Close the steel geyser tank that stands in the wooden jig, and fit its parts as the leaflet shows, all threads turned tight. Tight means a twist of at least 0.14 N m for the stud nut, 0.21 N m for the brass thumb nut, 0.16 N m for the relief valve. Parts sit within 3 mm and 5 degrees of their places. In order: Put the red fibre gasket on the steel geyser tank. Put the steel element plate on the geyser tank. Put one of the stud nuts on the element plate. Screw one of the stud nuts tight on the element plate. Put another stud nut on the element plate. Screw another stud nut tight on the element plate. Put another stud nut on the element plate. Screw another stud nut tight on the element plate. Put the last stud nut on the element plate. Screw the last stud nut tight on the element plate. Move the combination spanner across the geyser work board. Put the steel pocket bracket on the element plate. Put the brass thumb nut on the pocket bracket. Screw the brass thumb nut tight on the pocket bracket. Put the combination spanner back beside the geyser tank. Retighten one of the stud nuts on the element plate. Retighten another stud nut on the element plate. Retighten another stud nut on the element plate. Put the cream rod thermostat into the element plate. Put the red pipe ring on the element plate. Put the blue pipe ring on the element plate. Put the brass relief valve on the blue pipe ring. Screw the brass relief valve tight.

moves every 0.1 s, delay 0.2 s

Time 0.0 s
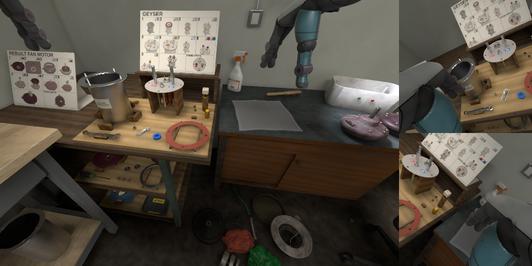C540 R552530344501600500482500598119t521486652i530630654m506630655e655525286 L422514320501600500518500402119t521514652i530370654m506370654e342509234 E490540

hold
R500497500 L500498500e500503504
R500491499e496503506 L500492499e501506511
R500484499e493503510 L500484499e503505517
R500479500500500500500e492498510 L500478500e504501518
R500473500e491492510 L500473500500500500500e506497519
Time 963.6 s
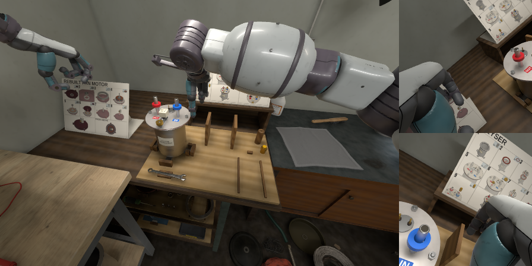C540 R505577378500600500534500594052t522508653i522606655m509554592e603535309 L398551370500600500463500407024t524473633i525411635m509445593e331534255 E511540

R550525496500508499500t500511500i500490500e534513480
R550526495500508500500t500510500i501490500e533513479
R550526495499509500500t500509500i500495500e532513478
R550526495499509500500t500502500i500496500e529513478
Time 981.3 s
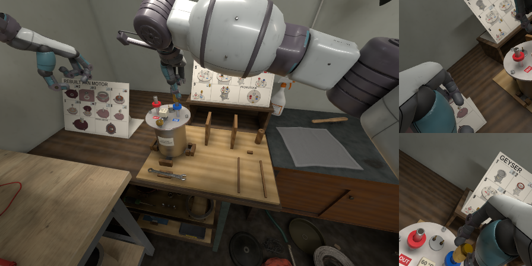C540 R479561380500600500520500598000t507546653i537573655m509555587e582525316 L398551370500600500463500407024t524473633i525411635m509445593e332534255 E511540

Rt513506498i493495498
Rt513507498i493494498
Rt512509498i493493498
Rt510510497
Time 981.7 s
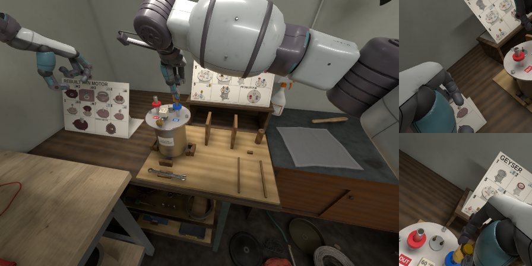C540 R479561380500600500520500598006t514540653i530578655m509555587e582525316 L398551370500600500463500407024t524473633i525411635m509445593e332534255 E511540

Rt506500499i498501500
Rt504498499i500504500
Rt502496499i500505499
Rt496497500i503503500
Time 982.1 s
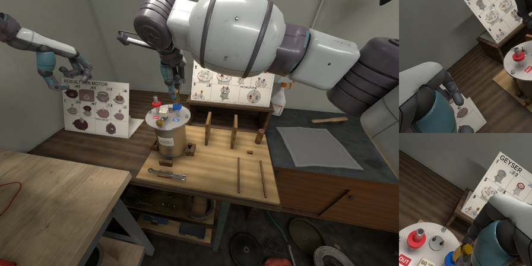C540 R479561380500600500520500598010t523538653i523581655m509555587e582525316 L398551370500600500463500407024t524473633i525411635m509445593e332534255 E511540

Rt489500500i510499500
Rt483506500i515494500
Rt484510500i514491500
Rt492510500i508492500
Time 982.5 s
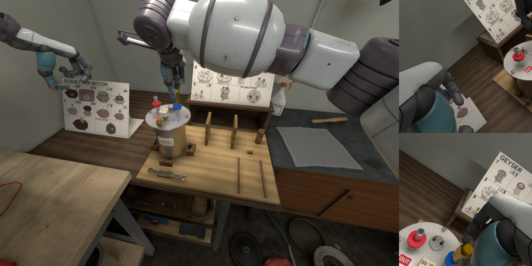C540 R479561380500600500520500598013t516536653i531583655m509555587e582525316 L398551370500600500463500407024t524473633i525411635m509445593e332534255 E511540

Rt501510500i500492499
Rt507510499i495490498
Rt508509499i494491498
Rt509505499i496495498
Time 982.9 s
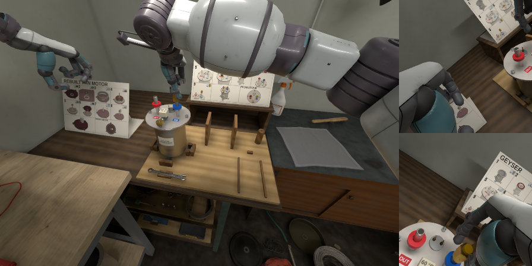C540 R479561380500600500520500598000t505546653i541574655m509555587e582525316 L398551370500600500463500407024t524473633i525411635m509445593e332534255 E511540

Ri496496498
Rt511504499i495496498
Rt512505499i494497498
Rt513505498i493496498
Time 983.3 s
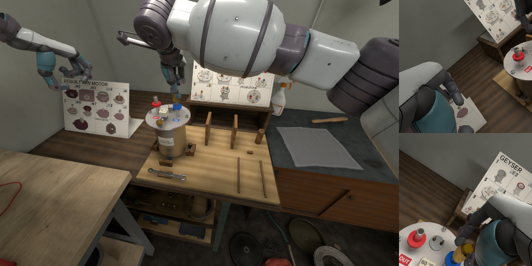C540 R479561380500600500520500598000t508545653i537573654m509555587e582525316 L398551370500600500463500407024t524473633i525411635m509445593e332534255 E511540

Rt513507497i493495497
Rt513508497i493493497
Rt511510497i495492498
Rt509511497
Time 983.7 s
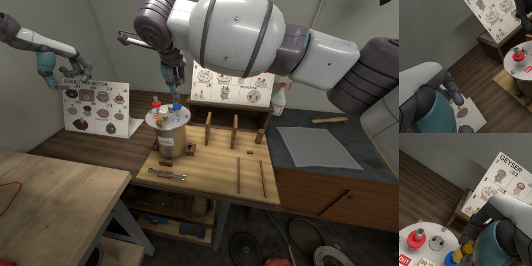C540 R479561380500600500520500598006t515540653i530578655m509555587e582525316 L398551370500600500463500407024t524473633i525411635m509445593e332534255 E511540

Rt504499500i498502500
Rt502496500i499505500
Rt500496499i501504499
Rt492499500i507501500
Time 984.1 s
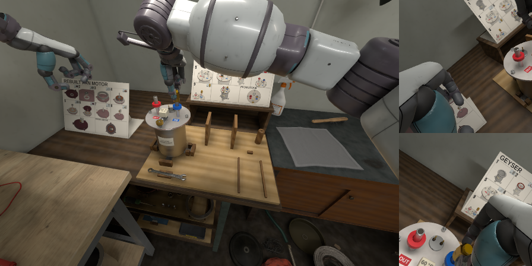C540 R479561380500600500520500598010t523538653i523582655m509555587e582525316 L398551370500600500463500407024t524473633i525411635m509445593e332534255 E511540

Rt485504500i514496500
Rt483508500i516492500
Rt489509500i511491500
Rt497509499i502492499
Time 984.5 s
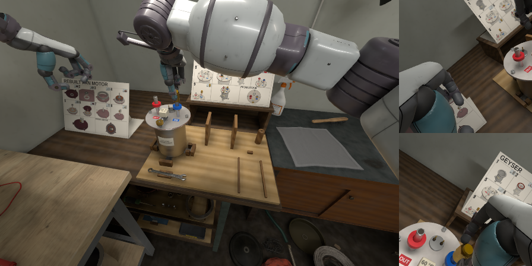C540 R479561380500600500520500598011t512538653i534582655m509555587e582525316 L398551370500600500463500407024t524473633i525411635m509445593e332534255 E511540

Rt505510499i496491498
Rt508510499i494491498
Rt509506500i496495499
Ri496496499
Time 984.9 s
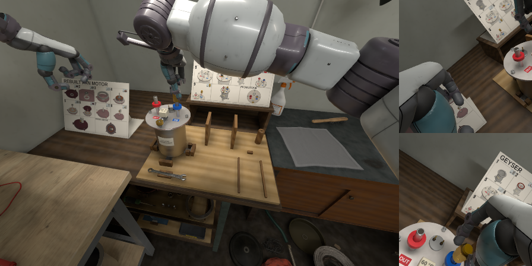C540 R479561380500600500520500598000t506546653i539572654m509555587e582525316 L398551370500600500463500407024t524473633i525411635m509445593e332534255 E511540

Rt510505499i496496498
Rt511505498i495496497
Rt512505498i493496498
Rt513506498i493495498
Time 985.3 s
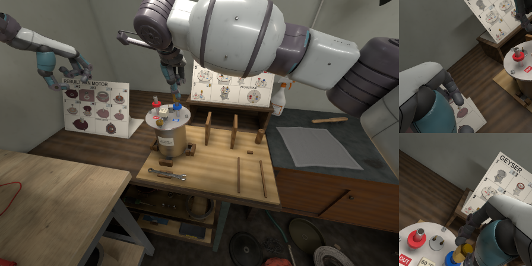C540 R479561380500600500520500598000t508545653i536574655m509555587e582525316 L398551370500600500463500407024t524473633i525411635m509445593e332534255 E511540

Rt513507498i493494498
Rt512509497i494493497
Rt510510497i496492498
Rt505500499i497501500
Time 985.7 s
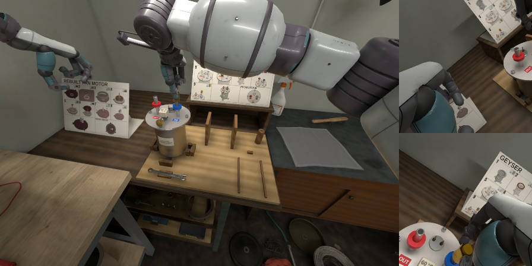C540 R479561380500600500520500598008t517539654i527579655m509555587e582525316 L398551370500600500463500407024t524473633i525411635m509445593e332534255 E511540

Rt503497499i499504500
Rt501496500i499504500
Rt495498500i504503500
Rt488502500i512499500
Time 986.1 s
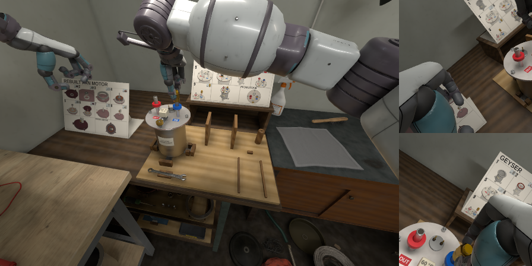C540 R479561380500600500520500598012t523537653i523583655m509555587e582525316 L398551370500600500463500407024t524473633i525411635m509445593e332534255 E511540

Rt483507500i516494500
Rt485509500i514491500
Rt494509499i506491499
Rt503510499i499491498
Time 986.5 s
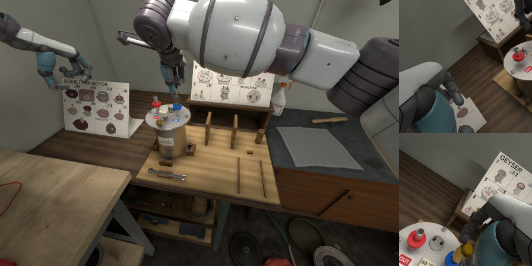C540 R479561380500600500520500598011t511538653i535582655m509555587e582525316 L398551370500600500463500407024t524473633i525411635m509445593e332534255 E511540

Rt508510499i494490498
Rt509506500i495494499
hold
Rt509505499i496496498
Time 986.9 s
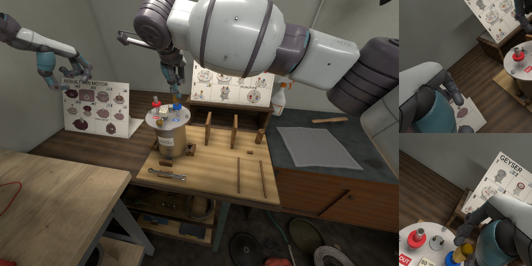C540 R479561380500600500520500598000t506547653i539571654m509555587e582525316 L398551370500600500463500407024t524473633i525411635m509445593e332534255 E511540

Rt510505499i494496498
Rt511505498i493496497
R500500500t513506498i493496498
Rt513507497i493495497
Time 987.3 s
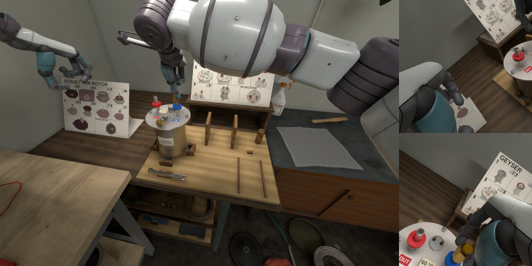C540 R479561380500600500520500598001t509544653i535575655m509555587e582525316 L398551370500600500463500407024t524473633i525411635m509445593e332534255 E511540

Rt513508497i494493497
Rt511510497i496492498
Rt506500500i497500500
Rt504498500i498503500
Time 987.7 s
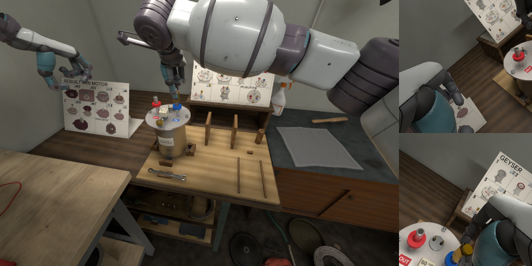C540 R479561380500600500520500598008t519539653i525580654m509555587e582525316 L398551370500600500463500407024t524473633i525411635m509445593e332534255 E511540

Rt502496500i499504500
Rt498497500i502503500
Rt490500500i509500500
Rt484505500i515495500
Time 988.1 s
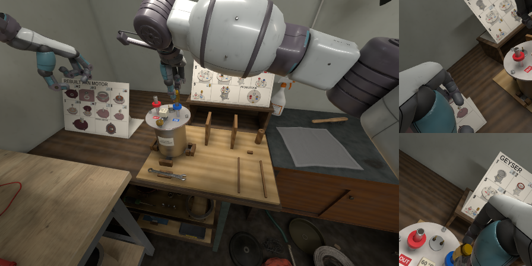C540 R479561380500600500520500598013t524536653i523584655m509555587e582525316 L398551370500600500463500407024t524473633i525411635m509445593e332534255 E511540

Rt483509500i515492500
Rt490509499i509492499
Rt499509499i501492499
Rt506510499i495491498
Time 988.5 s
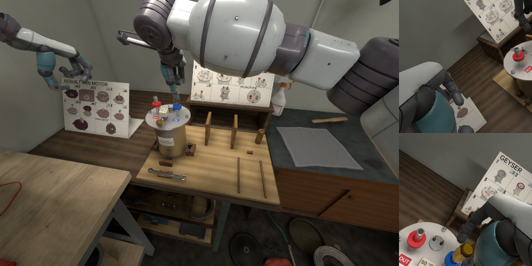C540 R479561380500600500520500598005t505541654i540578655m509555587e582525316 L398551370500600500463500407024t524473633i525411635m509445593e332534255 E511540

Rt508509499i494490498
Rt509506500i496495499
Rt509505499i496496498
Rt510504499i495496498
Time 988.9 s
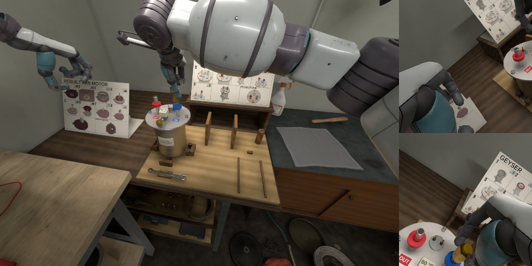C540 R479561380500600500520500598000t506547653i538572654m509555587e582525316 L398551370500600500463500407024t524473633i525411635m509445593e332534255 E511540

Rt511504499i494496498
Rt512505498i493496498
Rt513506498i493495498
Rt513508497i494494497
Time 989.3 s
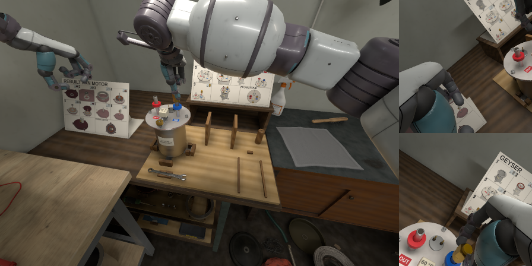C540 R479561380500600500520500598003t511543653i533576655m509555587e582525316 L398551370500600500463500407024t524473633i525411635m509445593e332534255 E511540

Rt512509497i495492497
hold
Rt505499499i498502500
Rt503496499i499505500
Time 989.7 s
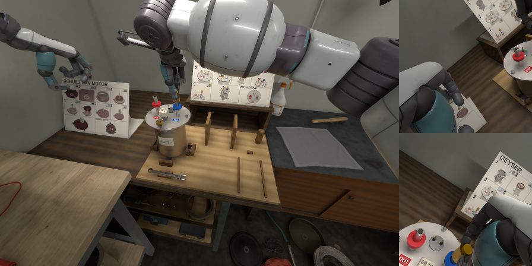C540 R479561380500600500520500598008t519539653i525580654m509555587e582525316 L398551370500600500463500407024t524473633i525411635m509445593e332534255 E511540

Rt500496500
Rt493498500i505502500
Rt486503500i513497500
Rt483508500i517493500
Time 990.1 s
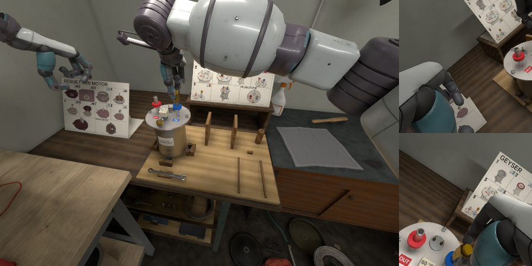C540 R479561380500600500520500598014t524536653i523584654m509555587e582525316 L398551370500600500463500407024t524473633i525411635m509445593e332534255 E511540

Rt487510500i512491500
Rt495509500i504492500
Rt504510500i497491499
Rt508510499i494490498
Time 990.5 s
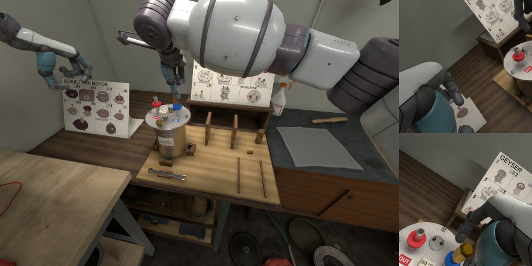C540 R479561380500600500520500598003t504543653i541577655m509555587e582525316 L398551370500600500463500407024t524473633i525411635m509445593e332534255 E511540

Rt509506499i495494498
Rt509505499
Rt510504499i496496498
Rt511505499i495496498
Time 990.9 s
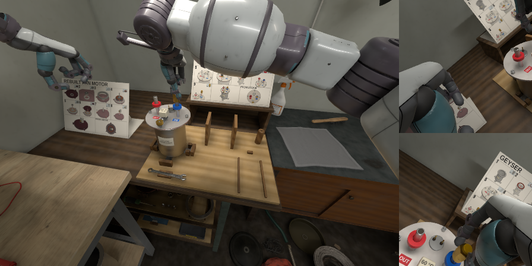C540 R479561380500600500520500598000t506547653i538572655m509555587e582525316 L398551370500600500463500407024t524473633i525411635m509445593e332534255 E511540

Rt511505498i493496497
Rt513506498i493495498
R500500500500500499500t513507498i493494498
Rt512509498i494493498
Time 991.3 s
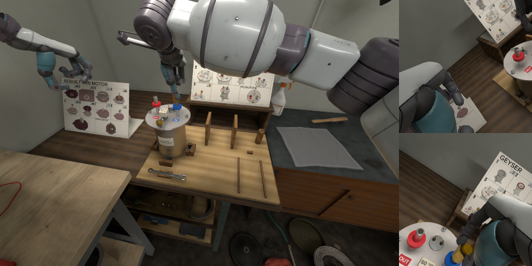C540 R479561380500600500520500598003t511543653i533576655m509555587e582525316 L398551370500600500463500407024t524473633i525411635m509445593e332534255 E511540

Rt511510497
Rt506500499i497501499
Rt503497499i498503500
Rt501496500i499504500
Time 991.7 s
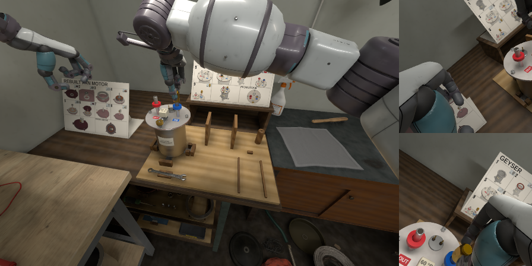C540 R479561380501600500520499598009t522539654i524580655m509555587e582525316 L398551370500600500463500407024t524473633i525411635m509445593e332534255 E511540

Rt496498500i503503500
Rt489501500i510500500
Rt483506500i515495500
Rt484509500i515491500
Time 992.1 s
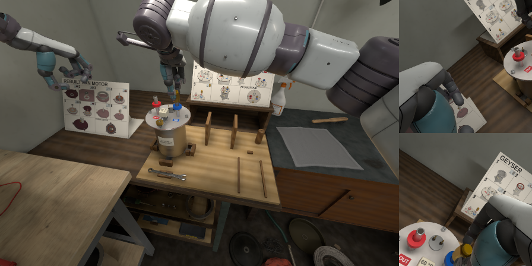C540 R479561380501600500520500598014t523536653i524584655m509555587e582525316 L398551370500600500463500407024t524473633i525411635m509445593e332534255 E511540

Rt492509499i508491499
Rt501510499i500491499
Rt508510499i495491498
Rt508509499i494491498
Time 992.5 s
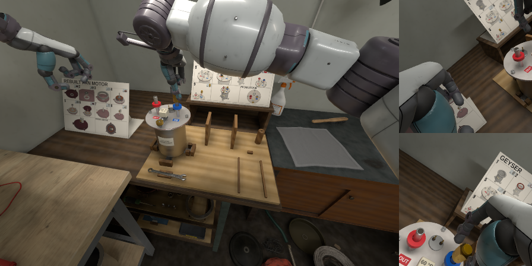C540 R479561380501600500520500598002t504543653i541576655m509555587e582525316 L398551370500600500463500407024t524473633i525411635m509445593e332534255 E511540

Rt509505500i496495499
Ri496496498
Rt511504499i495496498
Rt512504498i494496497
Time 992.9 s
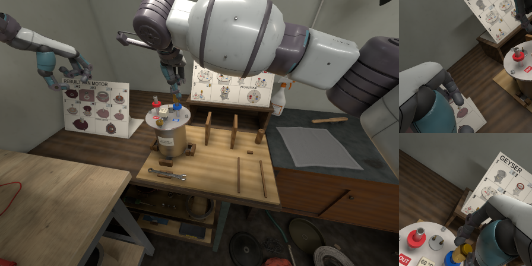C540 R479561380500600500520500598000t506547653i538572655m509555587e582525316 L398551370500600500463500407024t524473633i525411635m509445593e332534255 E511540

Rt513505498i493496498
Rt513506498i492495498
Rt513508498i493493498
Rt512509497i495492497
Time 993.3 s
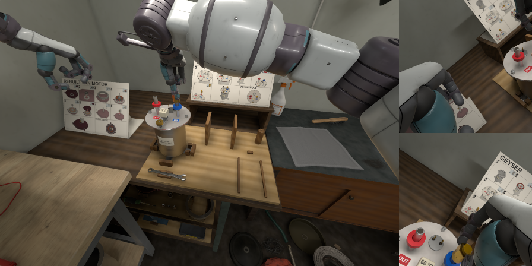C540 R479561380501600500520500598005t513541653i531578655m509555587e582525316 L398551370500600500463500407024t524473633i525411635m509445593e332534255 E511540

hold
Rt504499499i498502499
Rt502496500i499505500
Rt499497500i501504500
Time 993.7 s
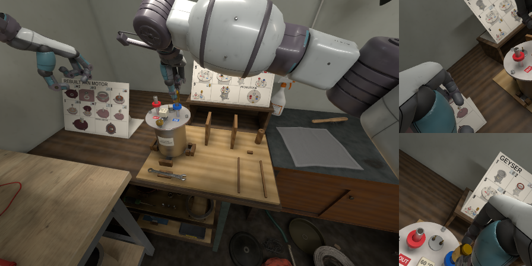C540 R479561380501600500520500598009t522539653i524580655m509555587e582525316 L398551370500600500463500407024t524473633i525411635m509445593e332534255 E511540

Rt492499500i507501500
Rt485504500i514497500
R500500500t483508500i516492500
Rt489509500i511491500
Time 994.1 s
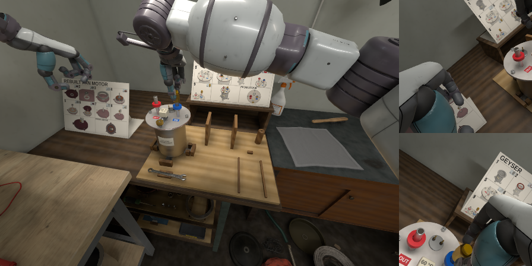C540 R479561380501600500520500598013t518536653i528584654m509555587e582525316 L398551370500600500463500407024t524473633i525411635m509445593e332534255 E511540

Rt497509499i502491499
Rt505510499i496491498
Rt508510499i494491498
Rt509506500i496495499
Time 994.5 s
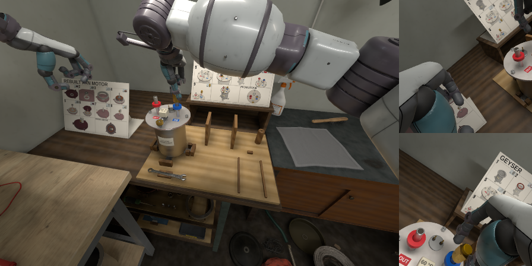C540 R479561380501600500520500598000t505546653i540573654m509555587e581525316 L398551370500600500463500407024t524473633i525411635m509445593e332534255 E511540

Ri496495499
Rt509504499i495496498
Rt511504498i494496497
Rt512505498i493496498
